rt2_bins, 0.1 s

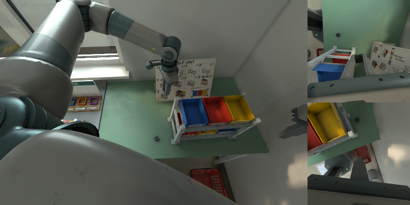R 505 -362 348, 0 1 -100, 0 -100 -1, 0. L 528 166 301, 1 0 -100, 70 71 1, 27. Base. Head 27 58. Camera 118 30 870, 47 24 -85, 45 -89 0

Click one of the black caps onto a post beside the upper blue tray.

0 128 128 128 128 128 128 255 127 117 128 128 128 118 222 128 128 128 128 128
